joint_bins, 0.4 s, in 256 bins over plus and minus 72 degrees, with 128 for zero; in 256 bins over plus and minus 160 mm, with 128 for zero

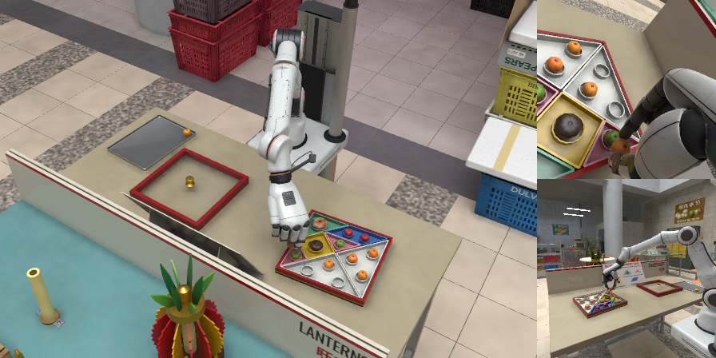R joints -28 21 91 12 44 -50, 614 379 73, -1 -2 -100, 61 79 -2, 10, tips 21 43 177, 22 86 178, 10 63 89, -15 60 80, -31 59 72. Torso joints 342. Base. Camera 1650 963 1348, -63 -41 -66, -56 83 2

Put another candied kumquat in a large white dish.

117 153 90 122 145 123 0 128 128 128 128 128 128 128 128 128 128 128 128 128 128 128 128 128 128 128
